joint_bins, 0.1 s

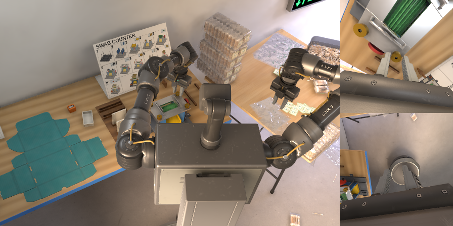R joints 140 53 -127 127 -78 25 22, 410 -371 312, 0 0 -100, -70 -71 0, 29. L joints 96 -8 -118 45 -73 24 111, 639 48 135, 0 0 -100, 57 82 0, 28. Torso joints 738. Base. Camera -680 213 1557, 64 -6 -77, -4 -100 5

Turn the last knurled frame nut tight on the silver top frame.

128 128 128 128 128 129 128 67 127 127 127 125 128 128 164 65 127 128 128 128
